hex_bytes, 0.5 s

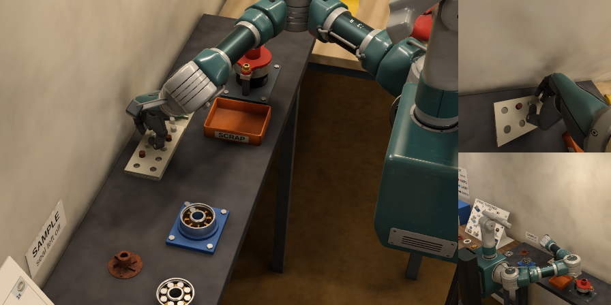R -156 998 1144, -11 99 -1, -57 -5 82, 10, tips 17 29 107, 18 64 108, 7 44 74, -10 41 66, -22 39 59. Camera 1025, 0 67 74, 100 -1 0

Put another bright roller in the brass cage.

7F87F78C6800800800E52800800800800800800800800800800800800800800800
